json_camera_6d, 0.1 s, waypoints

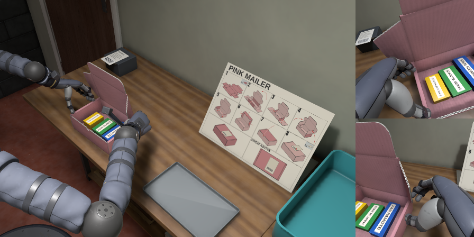R -173 22 1244, -40 21 89, 65 -62 44, 36, tips 15 22 124, 24 73 125, 6 72 125, -10 40 66, -21 39 59. L -387 -57 1385, 31 85 42, -62 51 -60, 86, tips 17 5 124, 22 -97 125, 4 -96 125, -12 -97 122, -28 -97 106. Base. Camera 1750, 0 -74 -67
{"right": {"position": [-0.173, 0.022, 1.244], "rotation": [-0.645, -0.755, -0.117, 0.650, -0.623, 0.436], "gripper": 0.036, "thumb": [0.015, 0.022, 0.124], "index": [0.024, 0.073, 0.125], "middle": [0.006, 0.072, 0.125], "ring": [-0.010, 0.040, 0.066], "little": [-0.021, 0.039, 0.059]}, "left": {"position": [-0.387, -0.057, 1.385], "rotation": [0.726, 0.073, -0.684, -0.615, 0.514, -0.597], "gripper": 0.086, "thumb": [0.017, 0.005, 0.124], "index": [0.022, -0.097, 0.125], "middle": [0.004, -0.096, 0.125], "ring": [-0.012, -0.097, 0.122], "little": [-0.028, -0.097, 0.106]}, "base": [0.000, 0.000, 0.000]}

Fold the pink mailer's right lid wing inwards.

{"right": {"position": [-0.193, 0.024, 1.248], "rotation": [-0.626, -0.774, -0.097, 0.699, -0.612, 0.370], "gripper": 0.035, "thumb": [0.015, 0.022, 0.124], "index": [0.024, 0.072, 0.125], "middle": [0.006, 0.072, 0.125], "ring": [-0.010, 0.040, 0.066], "little": [-0.021, 0.039, 0.059]}, "left": {"position": [-0.387, -0.044, 1.394], "rotation": [0.732, 0.086, -0.676, -0.613, 0.516, -0.598], "gripper": 0.071, "thumb": [0.009, -0.002, 0.125], "index": [0.020, -0.096, 0.125], "middle": [0.004, -0.095, 0.125], "ring": [-0.012, -0.097, 0.122], "little": [-0.028, -0.097, 0.106]}, "base": [0.000, 0.000, 0.000]}
